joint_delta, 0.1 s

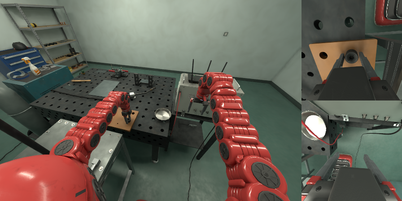R joints 19 34 -13 3 5 -37 9, 718 -158 214, 0 0 -100, 0 -100 0, 80. L joints 58 30 -27 -1 -1 -28 -94, 650 351 39, 0 0 -100, -100 -2 0, 48. Torso joints 717. Camera 167 22 742, 73 19 -65, 25 -97 0

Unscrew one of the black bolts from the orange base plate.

L493499504501499499353482
